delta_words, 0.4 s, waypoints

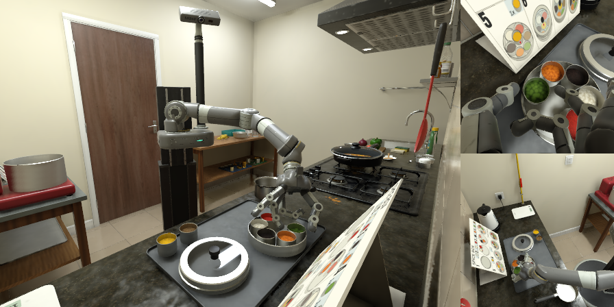R 201 359 615, -9 70 -70, -99 -2 11, 69, tips 0 -48 176, 30 126 155, 0 44 178, -30 -25 119. Camera 419, 0 22 98, 100 0 0

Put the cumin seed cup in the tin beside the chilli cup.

R left 20 up 37 away 1 ccw 1 close 1t500501500m500501500r500500500
